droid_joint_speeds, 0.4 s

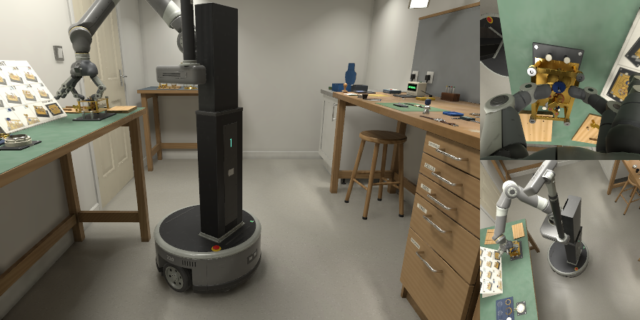R joints -17 37 39 113 -48 48 27, 388 377 973, 2 1 -100, 78 63 2, 29, tips 0 -27 158, 30 123 158, 0 25 160, -30 123 158. Torso joints 843. Base. Camera -1026 1202 1130, 53 -79 -30, -83 -56 0

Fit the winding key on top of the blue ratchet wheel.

[0.06, -0.10, -0.05, -0.11, 0.16, 0.14, 0.19, 0.81, 0.000, 0.000, 0.000, 0.000, 0.000, 0.000, 0.000, 0.000, 0.000, 0.000, 0.002, -0.002, 0.000, 0.000, 0.000, 0.000]
